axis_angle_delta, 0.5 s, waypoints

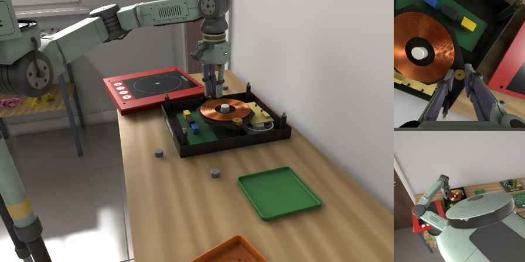R 685 -201 72, 0 -1 -100, 3 100 -1, 22. Base. Camera 15 -794 441, 61 62 -50, 70 -72 -3

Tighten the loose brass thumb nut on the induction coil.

position: 0.0 0.0 -0.1; rotation: 0.00 0.00 -1.00 56.9; gripper: 1.3
base: 0.0 0.0 0.0
